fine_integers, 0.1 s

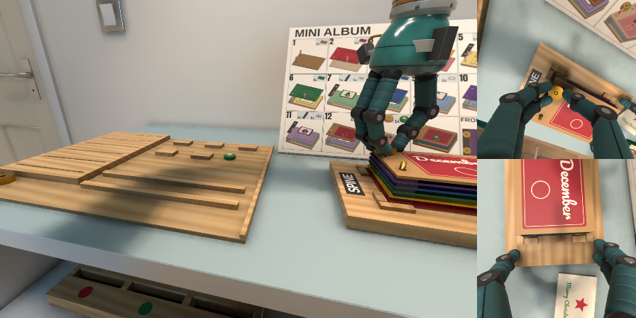R 554 -149 896, -7 37 -93, 97 25 3, 114, tips 0 -66 146, 12 65 147, -12 65 146. L 542 11 933, 1 -1 -100, 65 -76 2, 14, tips 0 17 145, 12 -15 147, -12 -13 147. Base. Head 30 21. Camera 185 47 1019, 81 47 -36, 50 -87 0
55360,-14898,89591,-17231,-22477,-3715,11381,0,-6603,14564,1152,6475,14682,-1152,6501,14636,54204,1091,93350,29356,10799,146,1434,0,1746,14508,1151,-1483,14671,-1151,-1314,14664,0,0,0,5228,3654

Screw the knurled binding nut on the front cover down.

55320,-14996,89125,-17247,-22584,-3803,11234,0,-6437,14624,1151,6548,14677,-1152,6471,14646,54225,1081,93340,29322,10875,75,1292,0,1751,14511,1152,-1487,14673,-1152,-1315,14665,-1,7,0,5243,3645
